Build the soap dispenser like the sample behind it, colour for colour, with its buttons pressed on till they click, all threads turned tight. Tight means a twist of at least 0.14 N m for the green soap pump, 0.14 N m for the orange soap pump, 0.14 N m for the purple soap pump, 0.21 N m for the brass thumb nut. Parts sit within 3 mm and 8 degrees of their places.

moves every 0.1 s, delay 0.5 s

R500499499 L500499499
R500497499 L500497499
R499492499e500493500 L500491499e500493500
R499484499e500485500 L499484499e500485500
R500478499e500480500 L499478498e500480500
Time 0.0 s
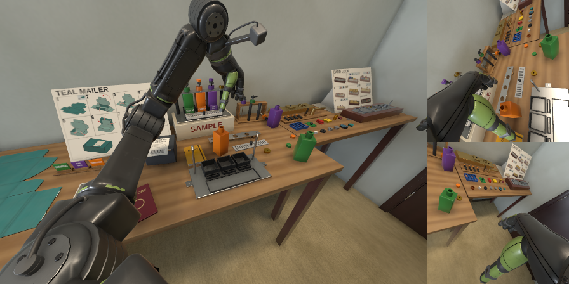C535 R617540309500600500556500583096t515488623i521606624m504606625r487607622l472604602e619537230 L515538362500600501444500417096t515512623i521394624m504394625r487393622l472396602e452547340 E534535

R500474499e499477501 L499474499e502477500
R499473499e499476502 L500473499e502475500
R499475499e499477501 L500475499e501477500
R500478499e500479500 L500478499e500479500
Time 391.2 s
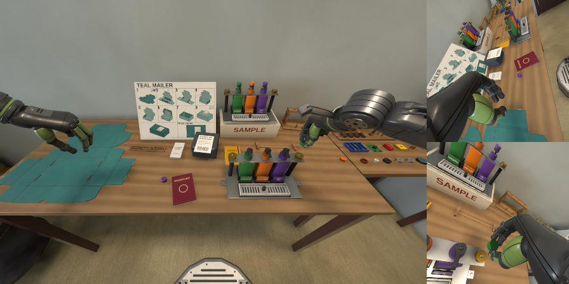C544 R579585342502600504528495596015t515529624i524561626m506557625r490543556l478542551e627540262 L400575323500600501412500453014t515468624i523439626m507439625r490460566l479461559e367552246 E500543

R463506496500503501500
R480513497
R494516498
R500511499t500511497i498492497m500496498
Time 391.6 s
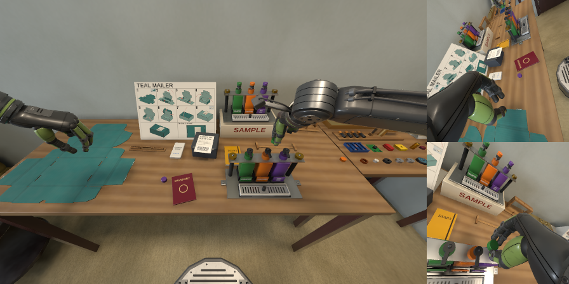C544 R551580339502600504535496594015t515529624i524561626m506557625r490543556l478542551e612529282 L401575323500600501412500453014t515468624i523439626m507439625r490460566l479461559e367552246 E500543

hold
hold
Ri499493498
hold
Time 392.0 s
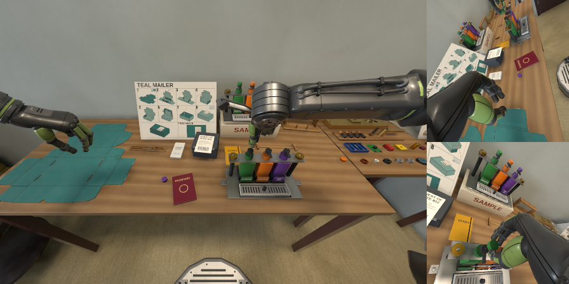C544 R535581338502600503539496592015t515529624i524561626m506557625r490543556l478542551e598525293 L401575323500600501412501453014t515468624i523439626m507439625r490460566l479461559e368552246 E500543

hold
R502500499
R503500499
hold
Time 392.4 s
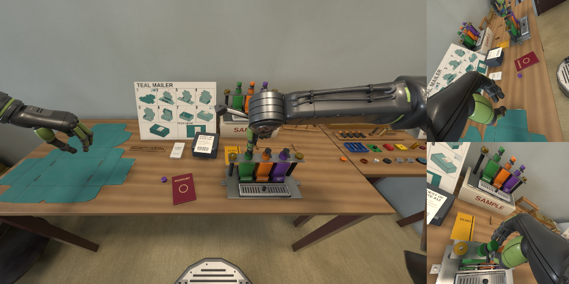C544 R534585338501600503539496592016t514528624i524560625m506558626r490543556l478542551e597526294 L401575323500600501411501453014t515468624i523439626m507439625r490460566l479461559e367552246 E500543

hold
hold
R502502499
R503504499501500501500
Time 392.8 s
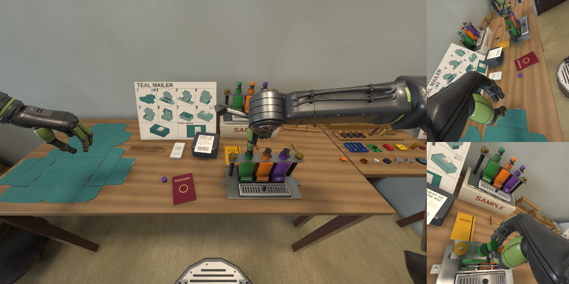C544 R534585338501600504539496592016t514528624i524561625m506558626r490543556l478542551e597526294 L401575323500600501412501453014t515468624i523439626m507439625r490460566l479461559e367552246 E500543

R503505499
R502504499t502513497m500495498
R501504499
R501503499
R501502499
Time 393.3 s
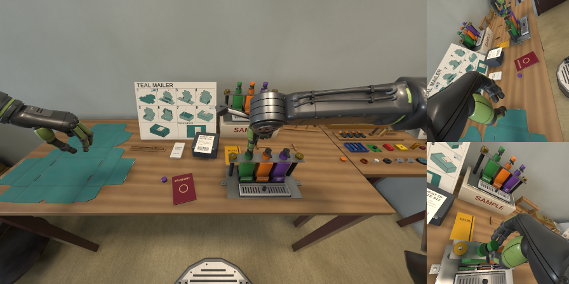C544 R534586338501600504539496592016t514528624i524561625m506558626r490543556l478542551e598527294 L401575323500600501412501453014t515468624i523439626m507439625r490460566l479461559e367552246 E500543

hold
hold
hold
Rt501506499i499496499m500497499
